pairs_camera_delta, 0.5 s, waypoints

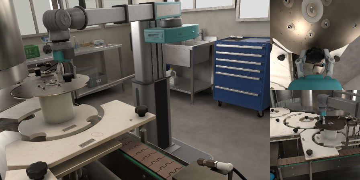R -236 -42 814, 9 95 31, 57 -30 76, 44. Camera 371, -8 -95 -32

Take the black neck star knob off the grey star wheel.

position x=+1 y=+11 z=+3 grip=-10
